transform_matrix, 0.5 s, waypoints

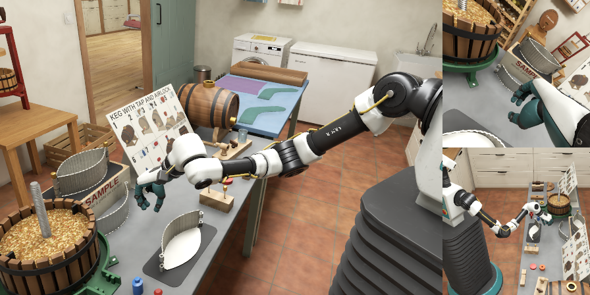R 474 -541 110, 2 2 -100, 55 -83 -1, 19, tips 15 30 125, 23 64 125, 6 64 125, -10 40 66, -21 39 59. Base. Camera 757 106 683, -55 -69 -48, -80 59 8
matrix: 0.834 0.552 0.022 0.474 0.552 -0.834 0.021 -0.541 0.030 -0.006 -1.000 0.110; gripper: 0.019; thumb: 0.015 0.030 0.125; index: 0.023 0.064 0.125; middle: 0.006 0.064 0.125; ring: -0.010 0.040 0.066; little: -0.021 0.039 0.059
base: 0.000 0.000 0.000

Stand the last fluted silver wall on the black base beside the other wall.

matrix: 0.767 0.637 0.081 0.523 0.634 -0.771 0.062 -0.635 0.102 0.004 -0.995 0.109; ring: -0.010 0.040 0.065
